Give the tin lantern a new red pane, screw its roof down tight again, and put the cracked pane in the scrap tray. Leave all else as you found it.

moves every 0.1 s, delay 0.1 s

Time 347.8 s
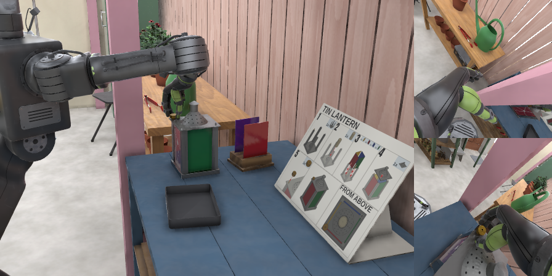C520 R471610612500600499451501587031t515523624i523570625m506570625r490541564l478539558e488541519 L371574663579546460476464410096t515512623i521394624m504394625r487393622l472396602e286604636

R499498499501530500500l501500502e489462502
R499499499500526500500l500500501e488465507
R499499499500524500500e490475508
R499499499500524501500e495488504
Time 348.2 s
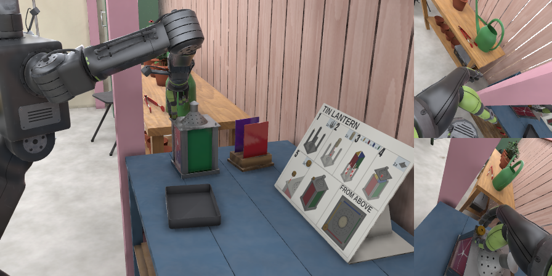C520 R471610612500600499492501600031t515523624i523570625m506570625r490541566l479539559e483527521 L371574664579546460476463410096t515512623i521394624m504394625r487393622l472396602e286604636

R499499498500527501500e502505501
R499499498500531500500e508520500
R501498499501534499500e509526504
R502498500501540500500
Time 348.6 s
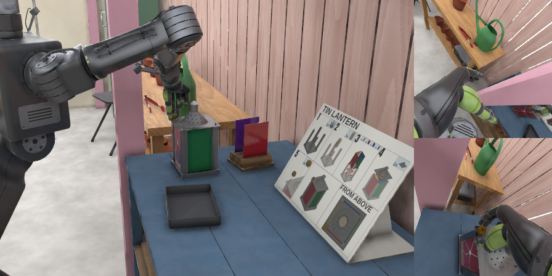C520 R470610612500600499527501596031t515523624i523570625m506570625r490541566l479539559e485531521 L371574664579546460476464410096t515512623i521394624m504394625r487393622l472396602e286604636

R501499500501547500500
R499499500500550500500
R499499500500550500500e487497546
R499499499500535500500
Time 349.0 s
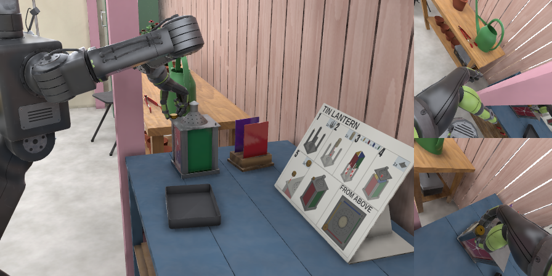C520 R471610612500600500581500559031t515523624i523570625m506570625r490541566l479539559e484535532 L371574663579546460476464410096t515512623i521394624m504394625r487393622l472396602e286604636

hold
R500500497499503500500
hold
hold
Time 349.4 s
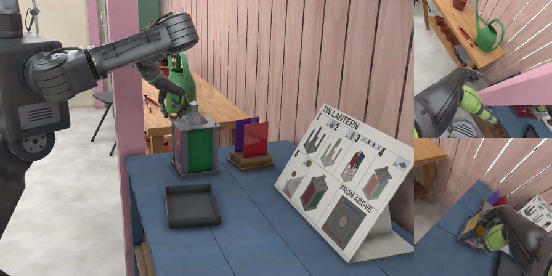C520 R471610612500600500595500531031t515523624i523570625m506570625r490541566l479539559e481534541 L371574663579546460476463410096t515512623i521394624m504394625r487393622l472396602e286604636

Rt500502500i500498500m500497500
Rt500504500i500497500m500496500
Ri500497500
Rt500503500i500497500m500496500
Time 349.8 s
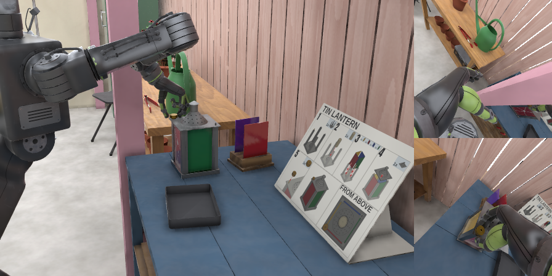C520 R471610612500600500595500531028t515525624i523568625m506568625r490541566l479539559e481534541 L371574664579546460476464410096t515512623i521394624m504394625r487393622l472396602e286604636

Rt500503500i500497500m500496500
Rt500503500i500497500
Rt500503500i500501500m500498500
Rt499500500i501500500m500499500
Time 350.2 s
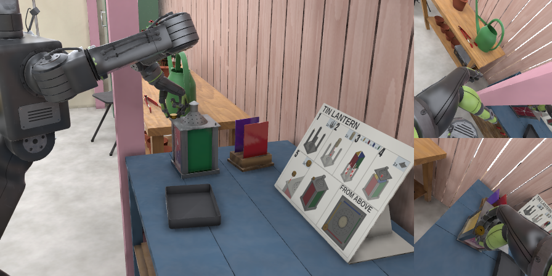C520 R471610612500600500595500532020t516529624i524566625m506564625r490541566l479539559e481534541 L371574664579546460476464410096t515512623i521394624m504394625r487393622l472396602e286604636

Rt500504499i500497499m500498499r500500499l500500499
Rt501509497i499495499m500495498r500500497l501500497
R500499499500498500500t500507498i499496499m500496498
R500499499500482500500m500496499r500500497l501501497
R500499499500462500500r500500497l501500498e510501467
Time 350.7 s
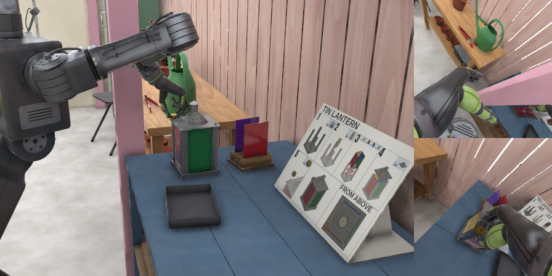C520 R471610612500600499591500541018t515531624i524565625m506563625r490541563l479539556e482534538 L371574664579546460476463410096t515512623i521394624m504394625r487393622l472396602e286604636

R500499498500450500500l500500498
R499499498501448500500t500507498i500496499r500500497l500500498e509504458
R499499499501453500500t500508498m500495498l500500498e504499468
R499499499500461500500t501509498i499494499m500494498r500501497l500501498
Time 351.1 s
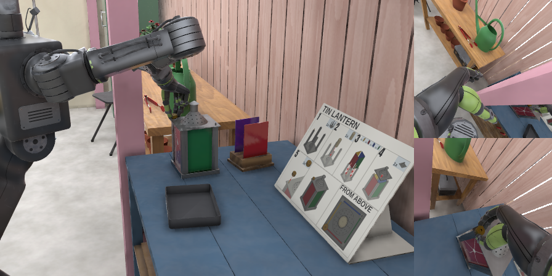C520 R471610612500600500548500588018t515531623i524565625m506563625r490541560l479540554e486535525 L371574663579546460476464410096t515512623i521394624m504394625r487393622l472396602e286604636

R498499499500466500500t501510498l500501498e500497488
R498499498500468501500r500501498
R499499499500470500500r499501498l500501499e504512494
R499500499500470500500l500501499e508530494
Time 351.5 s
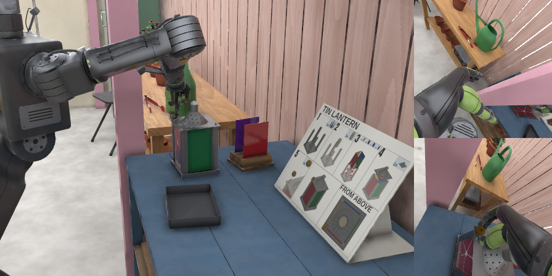C520 R471610613501600500494500600017t515531624i523564625m506563625r490542557l479541552e487536518 L371574664579546460476464410096t515512623i521394624m504394625r487393622l472396602e286604636

R499500498500470500500e509541495
R499500498500465500500e507547503
R499500498500460500500e504547512
R499500498499455500500
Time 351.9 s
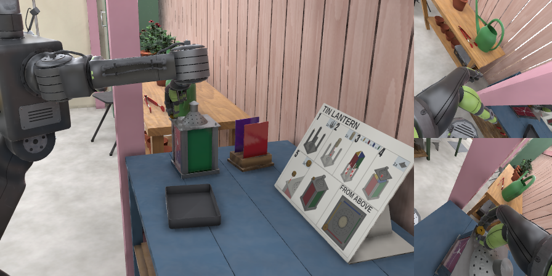C520 R471610613500600500447500585017t515531624i523564625m506563625r490542556l478541551e490554519 L371574663579546460476463410096t515512623i521394624m504394625r487393622l472396602e286604636

R499500498499451500500
R499500498499447500500
R499500498500447500500
R499500498500446499500e485497552
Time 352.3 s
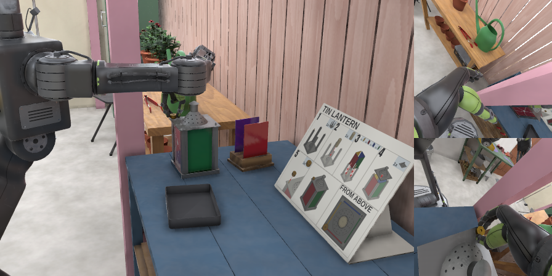C520 R471610613500600500406500535017t515531624i523564625m506563625r490542556l478541551e488560531 L371574664579546460476464410096t515512623i521394624m504394625r487393622l472396602e286604636

R499500497499446499500 Le500500501
R500500497499447499500
R500500498499447499500i500497499r500501500
R500501498499447498500e476488538 Le500500500
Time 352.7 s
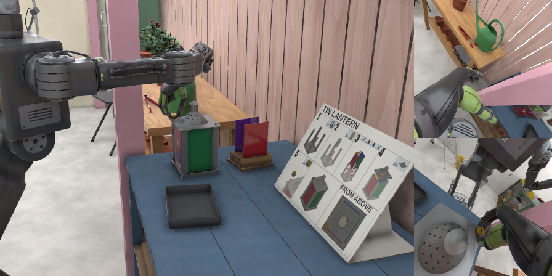C520 R470610613498600501414499449017t515529624i523563625m506561625r490542556l478541551e478559556 L371574664579546460476463410096t515512623i521394624m504394625r487393622l472396602e286604636

R500500497499447498500e477476531
R501499497499458498500t501513496m499497498
R501499497499480498500t500512497m499497499e492491510
R502500497
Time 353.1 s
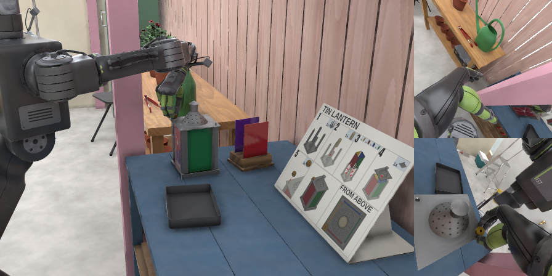C520 R470610613499600500455499411017t516529624i524563625m506561624r490543556l478542551e471552564 L371574664579546460476463410096t515512623i521394624m504394625r487393622l472396602e286604636

R502500497500499499500
hold
hold
R500499498500500500500t500513496
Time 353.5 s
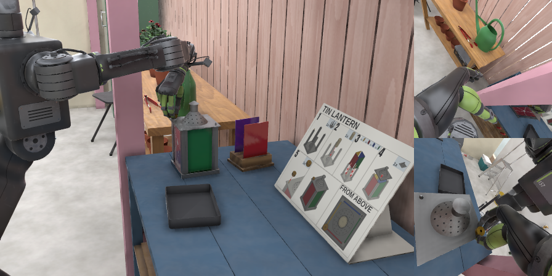C520 R470610613499600500456499410017t515529624i524563625m505561625r490543556l478542551e471552565 L371574664579546460476464410096t515512623i521394624m504394625r487393622l472396602e286604635

hold
R500499498
hold
R500499498500503498500t500507498i500498499m500498499
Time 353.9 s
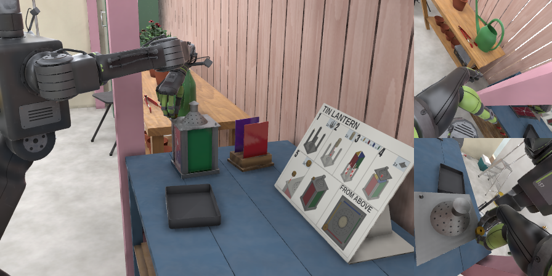C520 R470610613497600500456499410017t515530624i524563625m505561625r490543556l478542551e471552565 L371574664579546460476463410096t515512623i521394624m504394625r487393622l472396602e286604635

R501500497500508497500t500501500i500499500m500499500
R501500497500518498500t500498500i500502500m500502500
R502500497500534498500t500497500i500504500m500504500
R502500498500547499500t500496500i500506500m500508500r500499501l500499501e516503478
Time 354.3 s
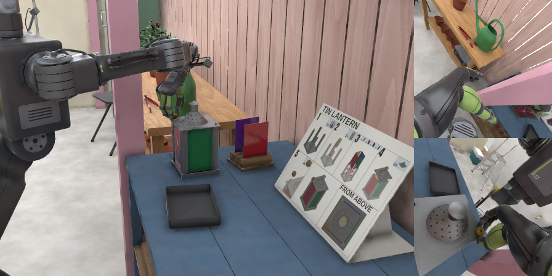C520 R470610613499600500433499426022t515526624i524565625m506563625r490543556l478542551e474553562 L370574664579546460476463410096t515512623i521394624m504394625r487393622l472396602e286604635

R502500498501552499500t501496500r500498504l501498503
R502499498501553499500r500499503l501498505e523497459
R501498498501552500500t500499500i500501501m501502501r500499507l500499503
R500498498500552500500r500499505l500500502
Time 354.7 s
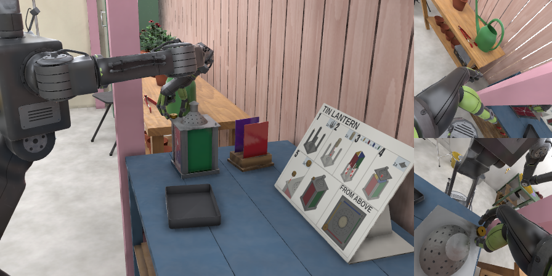C520 R471611613500600500401500483031t515523624i524569625m506569625r490541560l479539555e481553551 L371574663579546460476463410096t515512623i521394624m504394625r487393622l472396602e286604636

R500498498501552500500i500501500r500499505l500500502e516492450
R501498498501552500500r500500502
R501498498501552500500r500500502
R500498499501550500500r500500501l501500502e503479463
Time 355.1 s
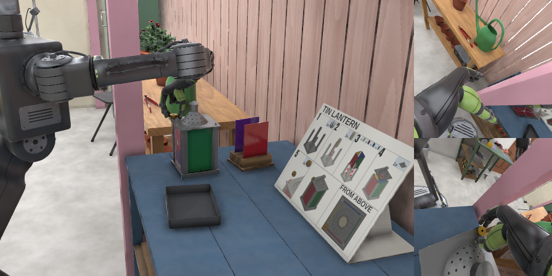C520 R471610612500600499423501564032t515523624i524570625m506570626r490540565l478539557e488549526 L371574663579546460476463410096t515512623i521394624m504394625r487393622l472396602e286604636

R500498499502544500500
R500498499502539500500
R499499499501534500500l500500501e491461496
R499498499501529500500
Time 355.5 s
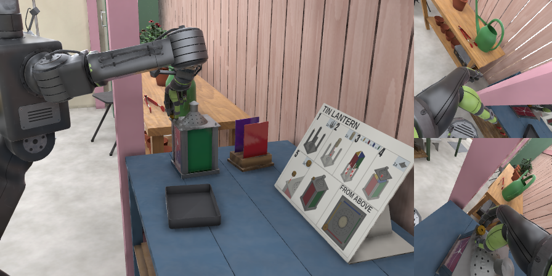C520 R471610612500600500472500596032t515523624i524570625m506570626r490540566l479539559e487536519 L371574663579546460476464410096t515512623i521394624m504394625r487393622l472396602e286604636

R499498499500526500500e488466508
R499500498500524500500e492480507
R499499498500525500500e497494503
R499499498500529500500e504510500
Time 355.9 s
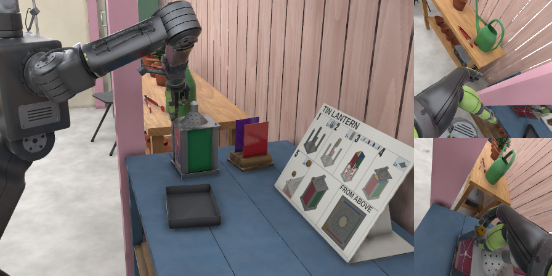C520 R471610612500600499503501600032t515523624i524570625m506570626r490540566l479539559e483527521 L371574664579546460476463410096t515512623i521394624m504394625r487393622l472396602e286603635

R500499499501532500500e508523502
R502498500501535500500
R501499499500542500500
R499498500500548500500
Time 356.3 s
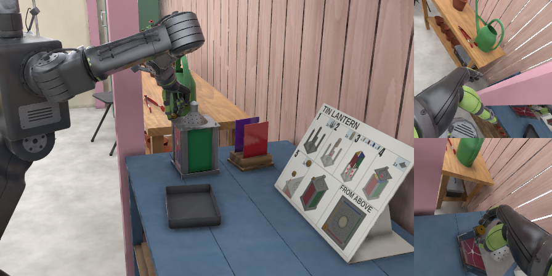C520 R471610612500600499558501581032t515523624i524570625m506570626r490540566l479539559e485532526 L371574663579546460476464410096t515512623i521394624m504394625r487393622l472396602e286603636

R499499500501551500500
R500499499500547500500e488499541
R500499498500528500500
hold
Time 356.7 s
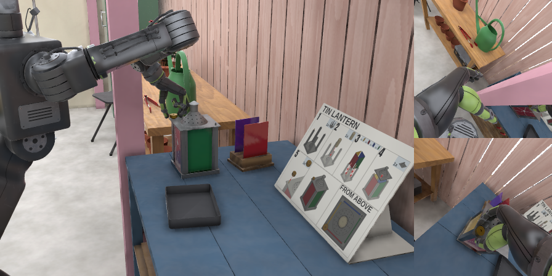C520 R471610613500600500594500535032t515523624i524570625m506570626r490540566l479539559e482533538 L371574664579546460476463410096t515512623i521394624m504394625r487393622l472396602e286604636

R500500497499502500500
hold
hold
hold
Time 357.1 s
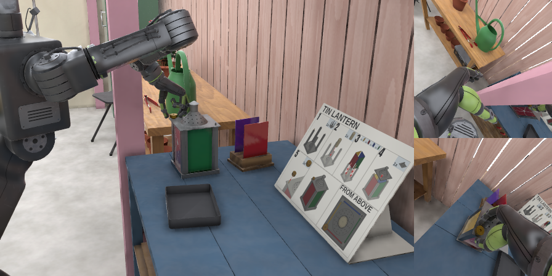C520 R471610612500600500595500531032t515523624i524570625m506570626r490540566l479539559e481532541 L371574663579546460476464410096t515512623i521394624m504394625r487393622l472396602e286603636

Rt500501500m500498499
Rt500505500i500496500m500494499
hold
Rt500505500i500496500m500496500
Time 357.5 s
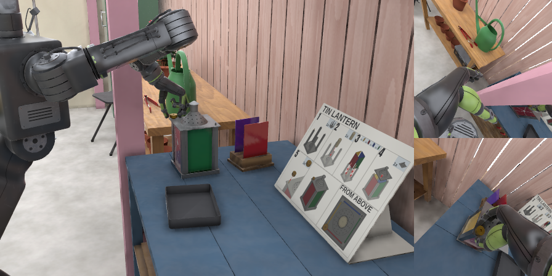C520 R471610612500600500595500532025t515527624i524567625m506565625r490540566l479539559e481532541 L371574664579546460476463410096t515512623i521394624m504394625r487393622l472396602e286603636

Rt500504500i500496500m500497500
Rt500504500i500496500
Rt500501500i499500500m499500500
Rt500506498i499498499m500498499r500500498l500500499
Rt501511496i499496498m500496498r500500497l501500497
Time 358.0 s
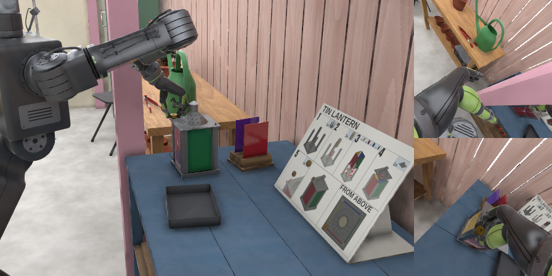C520 R471610612500600500595500532020t515529625i524565625m506564625r490540566l479539559e481532541 L371574664579546460476464410096t515512623i521394624m504394625r487393622l472396602e286604636

R500499499500486500500t501512496i499495498m500495498
R500499499500465500500t501511497i499494499m500494498r500500497l501501497e510500469
R500499499500452500500r500500497
R500499499501448500500l500500498e510504458
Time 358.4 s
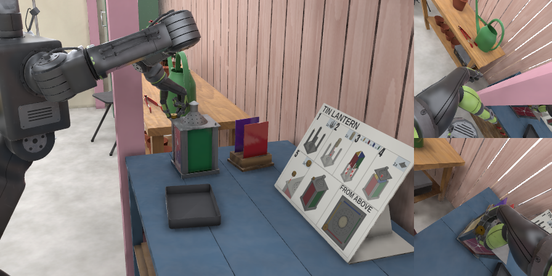C520 R471610612500600499579500561017t515531624i523565625m506562624r490540562l479540556e483532535 L371574664579546460476463410096t515512623i521394624m504394625r487393622l472396602e286604636

R500499499501453500500r500500497l500500498
R499499499500460500500e502496477
R498499499500466500500r500501497l500501498
R498499499500468500500
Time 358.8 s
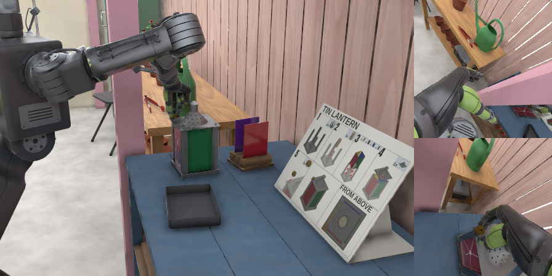C520 R471610612500600499526501597017t516531624i523565625m506562625r490540559l479540553e486533521 L371574663579546460476464410096t515512623i521394624m504394625r487393622l472396602e286604635

R499499499500470500500e504511492
R499499499500471500500r500501498l500501498e508526492
R499499499500471500500e509537494
R499499499500468500500e508544498
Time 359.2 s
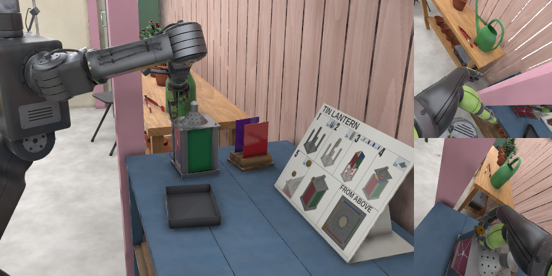C520 R471610613500600499482501598017t515531624i523564625m506562625r490541557l478541551e487538518 L371574663579546460476464410096t515512623i521394624m504394625r487393622l472396602e286604635

R499499498500463500500t500511497r499502499e505546507
R499500498500459500500 Le500499500
R499500498500454500500e499523529
R499499498500449500500
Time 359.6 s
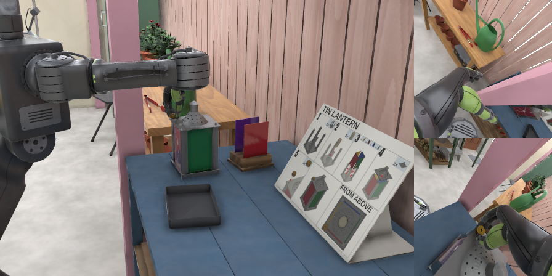C520 R471610613500600500433500574017t515531624i523564625m506563625r490543556l478542551e489554521 L371573664579546460476463410096t515512623i521394624m504394625r487393622l472396602e286604636

R499500498500447500500
R499500498499447499500e486504551
R499500498499447499500e482494554
R499499498499447499500
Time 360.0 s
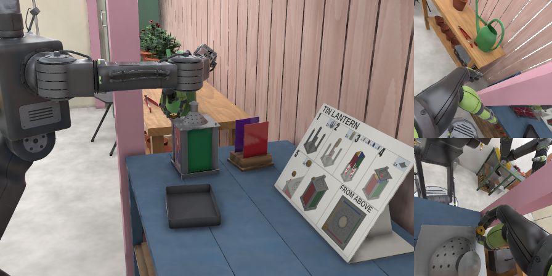C520 R471610613499600501400499496017t515530624i523564625m506562624r490543556l478542551e484559544 L371574664579546460476464410096t515512623i521394624m504394625r487393622l472396602e286604635

R500499498499446498500
R500500498500446498500e475494541
R500499498500447498500e477483535
R501499498499451498500i500496499m500497499e479478527
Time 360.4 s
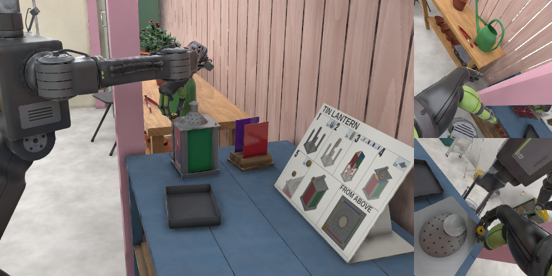C520 R470610613498600501432500426017t515530624i523563625m506561624r490543556l478542551e474555561 L371574664579546460476463410096t515512623i521394624m504394625r487393622l472396602e286604635

R501499498499469498500
R501499498499488498500
hold
hold
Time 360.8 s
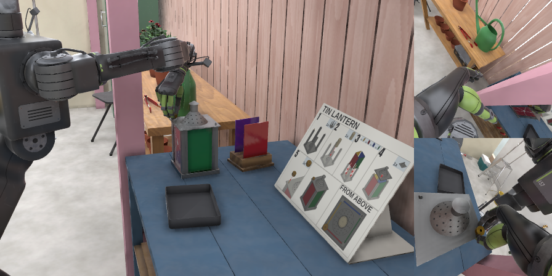C520 R470610613498600500455499411017t516530624i524563625m506561624r490543556l478542551e471552565 L371574664579546460476463410096t515512623i521394624m504394625r487393622l472396602e286603635

R501499498500506498500t500509498i499497499m500498499
R501499498500514498500t500503500i500499500m500499500e502499496
R502500498501530499500t500499500i500501500m500501500
R502500498501544499500t500497500i500503500m500503500e515501479
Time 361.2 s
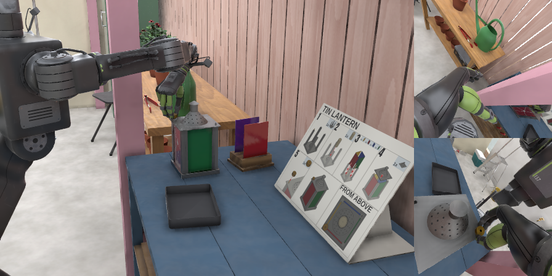C520 R470610613499600500437499423019t515529625i524564625m506562625r490543556l478542551e473552563 L371574664579546460476464410096t515512623i521394624m504394625r487393622l472396602e286603635

R502500497500551499500t501495500i500505500m500505500
R502499497500553499500t501495499i500505500m500506500r500498504l500499504
R502498498500552499500t500497500m500505501r500499504l500499503e522496457
R501498498500552500500t500499500r500498507l501498506
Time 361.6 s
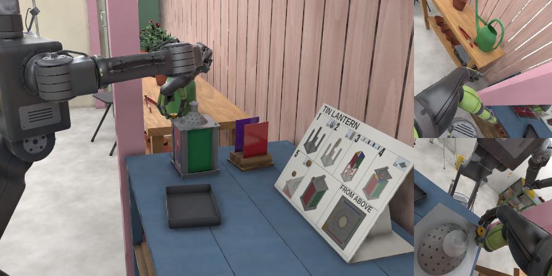C520 R470610613500600500403500477029t515524624i524569625m506568625r490542558l478541553e480553552 L371574663579546460476464410096t515512623i521394624m504394625r487393622l472396602e286604636

R501498498501552500500r500500504l500500503
R501498498501553499500m500501500r500500503l500500503e514489450
R501498499501553499500r500500502l500500502
R500498499501552500500r500500502e504478460
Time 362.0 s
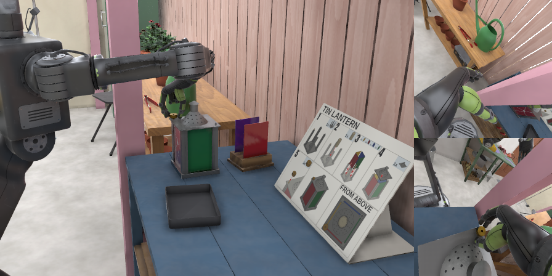C520 R471610613500600499414501551031t515523624i524570625m506570625r490541563l478540557e487550533 L371574663579546460476464410096t515512623i521394624m504394625r487393622l472396602e286604636

R500499498502547500500
R500498498502541500500r500500501l501500501
R500498499501536500500r500499501e492464493
R499498499501528500500
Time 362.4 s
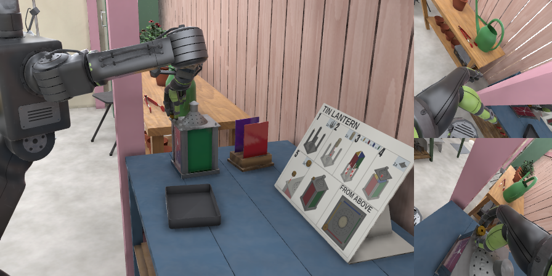C520 R471610613500600500470500595031t515523624i524570625m506570625r490541565l479540559e487536520 L371574663579546460476464410096t515512623i521394624m504394625r487393622l472396602e286604635

R499499500501523500500r500499501l500499501e484458512
R499499499500521500500
R500498498500520500500e480463518
R499499497500522500500e488480511
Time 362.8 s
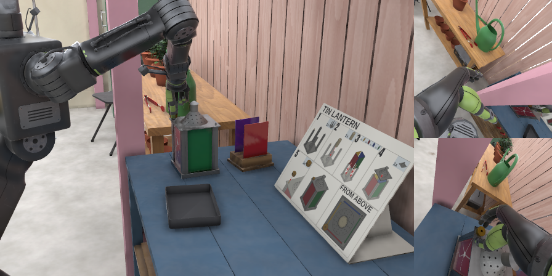C520 R471610613500600500501500600031t515523624i524570625m506570625r490540566l478539560e479519526 L371574664579546460476463410096t515512623i521394624m504394625r487393622l472396602e286603636

R499499498500524501500e501502501
R500499499500527500500e511519495
R502499499500528500500e513525497
R501498499501533500500e509523506
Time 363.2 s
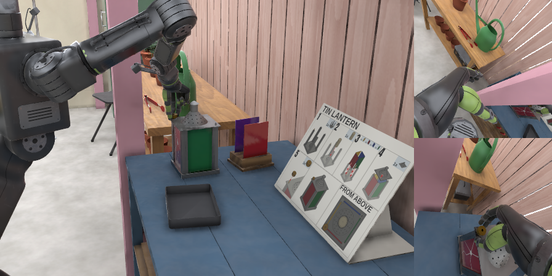C520 R470610612500600499533501594031t515523624i524570625m506570625r490540566l478539560e480522525 L371574663579546460476463410096t515512623i521394624m504394625r487393622l472396602e286603635

R500498499501542500500
R499499499500549500500
R499499500500551500500e487497544
R499500499500540500500
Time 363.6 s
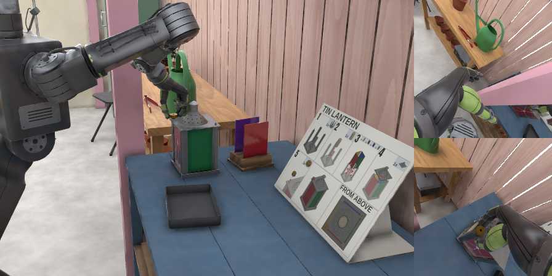C520 R471610612500600500588500548031t515523624i524570625m506570625r490540566l478539560e480528538 L371574664579546460476464410096t515512623i521394624m504394625r487393622l472396602e286603636

R499499499500520500500
hold
hold
hold
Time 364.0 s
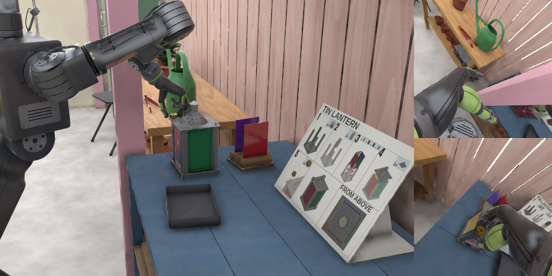C520 R471610612500600501595500532031t515523624i524570625m506570625r490540566l478539560e478527542 L371574663579546460476464410096t515512623i521394624m504394625r487393622l472396602e286603636

Rt500505500i500495500m500495500
hold
Rt500505500i500495500m500495500
Rt500504500i500496500m500495500
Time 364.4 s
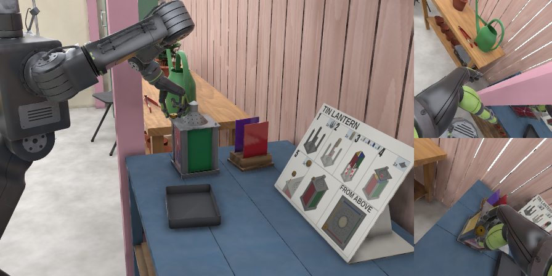C520 R471610613500600500595500532022t516528624i524565625m506565625r490540566l478539560e478527542 L371574664579546460476463410096t515512623i521394624m504394625r487393622l472396602e286603635

Rt499500500i499500500m500499500
Rt500504499i499498499m500498499r500500499l501500499
Rt500510497i499496499m500496498r500500497l501500497
Rt501512496i499494498m499495497
R500499498500488500500t501511497r500500497l501500497
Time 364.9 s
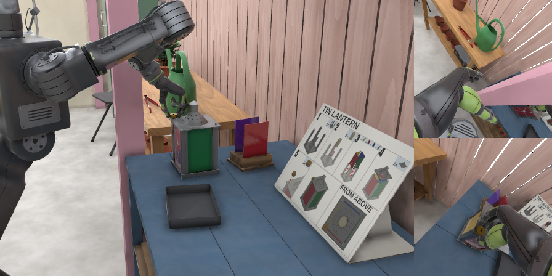C520 R471610613500600500595500532018t515530624i524564625m506564625r490540564l479539557e478527542 L371574664579546460476464410096t515512623i521394624m504394625r487393622l472396602e286603635

R501499499500468500500t501511497i499493498m500494498r500500497l501501497e509500473
R501499498500453500500
R500499498500448499500t500511497r500500497l500500498e512504459
R499499499500452499500r500501497l500500498
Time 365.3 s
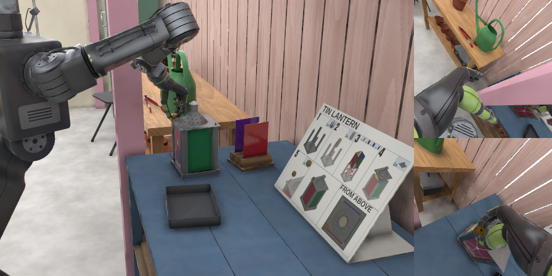C520 R471610612500600499568501574018t516531624i524564625m506563625r490540561l479540555e482528532 L371574663579546460476464410096t515512623i521394624m504394625r487393622l472396602e286604636

R499499499500461500500e502496480
R499499499500468501500e498492489
R499499499501471501500r500501498l500501499
R499499499501473500500e505511491
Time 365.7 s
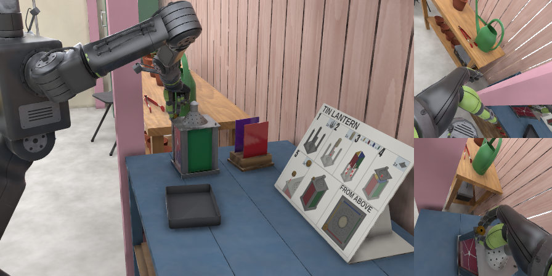C520 R471610613500600499513501599018t516531624i523563625m506563625r490541558l479540553e483527522 L371574664579546460476463410096t515512623i521394624m504394625r487393622l472396602e286604635

R500499499501474499500e511527488
R500499499500474500500r500501499l500501499e513538489
R500499499500473500500e511541493
R500499499500468500500e509545499
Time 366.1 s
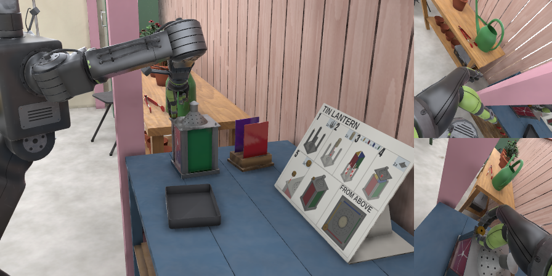C520 R471610613500600500474500597017t516530624i523563625m506563625r490542557l478541551e488540518 L371574663579546460476464410096t515512623i521394624m504394625r487393622l472396602e286604636

R500499499500462499500t499511497r499501499e506549508
R500499499500457499500 Le500500500
R500499499500452500500e498526531
R500500499500447500500
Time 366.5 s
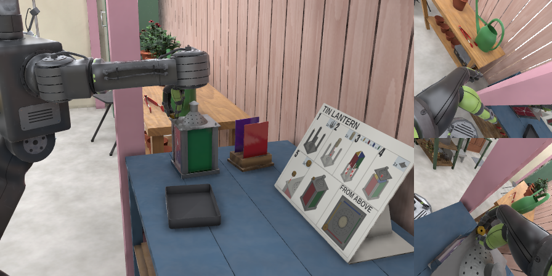C520 R471610613500600500429501571018t515531624i524563625m506563625r490543556l478541551e489554522 L371573663579546460476464410096t515512623i521394624m504394625r487393622l472396602e286604636

R500500499500447500500
R499500499500447499500e485502551
R499500499499447499500e481492553
R499500499499446499500
